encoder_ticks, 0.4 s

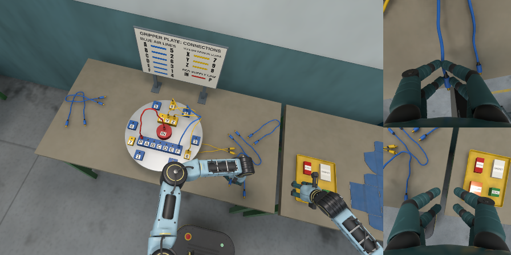R joints 55 75 -53 130 67 -81 132, 457 -272 989, 41 2 -91, 17 -98 5, 23, tips 19 -19 131, 19 20 131, -19 20 131, -19 -20 131. L joints 80 14 -97 84 81 -79 146, 463 1 858, 0 0 -100, -27 -96 0, 0, tips 20 -4 127, 19 -18 132, -19 -12 130, -19 11 130. Torso joints 704. Base. Camera 184 225 1939, 42 3 -91, 22 -97 7
2671,2903,1445,3530,2806,1123,3544,23,19,-19,131,19,20,131,-19,20,131,-19,-20,131,2954,2207,943,2999,2968,1146,3704,0,20,-4,127,19,-18,132,-19,-12,130,-19,11,130,704,0,0,2048

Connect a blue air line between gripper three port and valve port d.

2679,2663,1368,3433,2769,978,3663,23,19,-20,131,19,20,131,-19,20,131,-19,-20,131,2920,2283,975,3028,3008,1223,3640,0,19,-18,117,19,15,113,-19,20,111,-19,-19,111,705,0,0,2048
